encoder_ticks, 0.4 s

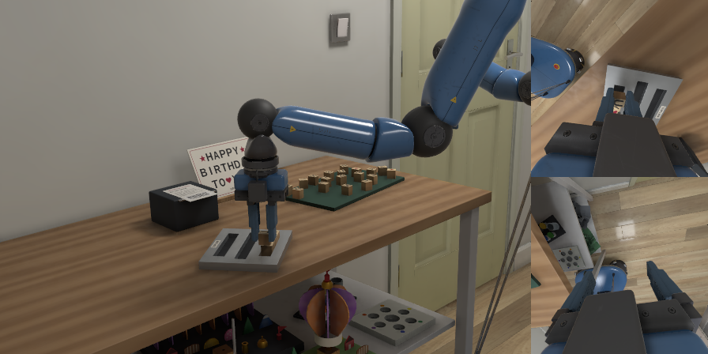R joints 9 21 89 0 -110 -9, 549 -291 98, 0 0 -100, 0 -100 0, 94. L joints 54 20 85 0 -105 73, 356 600 62, 0 -1 -100, 79 61 0, 21. Torso joints 707. Base. Camera -536 1363 505, 73 -63 -27, -66 -75 -4
2152,2287,3063,2048,793,1944,94,2667,2272,3013,2050,856,2879,21,707,0,0,2048

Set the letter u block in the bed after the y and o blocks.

2152,2287,3063,2048,793,1944,94,2668,2272,3008,2050,862,2877,0,707,0,0,2048
